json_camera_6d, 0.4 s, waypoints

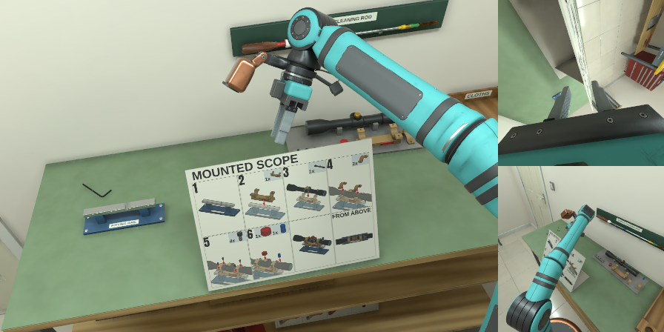R 65 -67 908, -29 92 27, 12 32 -94, 40. Base. Camera 1757, -7 -69 -72
{"arm": {"position": [0.065, -0.067, 0.908], "rotation": [0.948, 0.245, 0.201, 0.117, 0.316, -0.941], "gripper": 0.040}, "base": [0.000, 0.000, 0.000]}

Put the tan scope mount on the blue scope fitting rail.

{"arm": {"position": [0.068, -0.096, 0.889], "rotation": [0.949, 0.240, 0.204, 0.118, 0.331, -0.936], "gripper": 0.040}, "base": [0.000, 0.000, 0.000]}
